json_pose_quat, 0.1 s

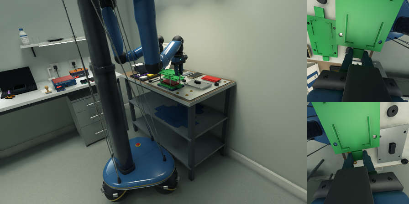R 393 -97 916, 1 0 -100, 100 0 1, 29. L 392 115 915, -1 0 -100, -100 0 1, 29. Base. Camera -430 -992 1296, 49 75 -44, 81 -58 -10
{"right": {"position": [0.393, -0.097, 0.916], "rotation": [0.002, 0.708, 0.706, 0.002], "gripper": 0.029}, "left": {"position": [0.392, 0.115, 0.915], "rotation": [0.003, 0.707, -0.707, -0.003], "gripper": 0.029}, "base": [0.000, 0.000, 0.000]}

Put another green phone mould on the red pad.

{"right": {"position": [0.394, -0.094, 0.909], "rotation": [0.000, 0.710, 0.704, 0.000], "gripper": 0.018}, "left": {"position": [0.396, 0.115, 0.910], "rotation": [0.000, 0.707, -0.707, -0.001], "gripper": 0.018}}
